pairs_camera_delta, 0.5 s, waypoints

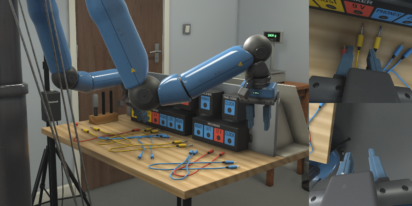R 298 60 1225, 12 91 41, 89 8 -44, 34. L -52 69 1947, 33 84 43, 62 14 -77, 31. Base. Camera 500, 0 -98 -19

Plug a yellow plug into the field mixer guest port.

R: rotation rx=+0.0 ry=+0.1 rz=-0.1 | L: position x=+19 y=+46 z=+25 rotation rx=+0.0 ry=-0.4 rz=+0.4 | base forward=+0 left=+0 turn_left=+0.0
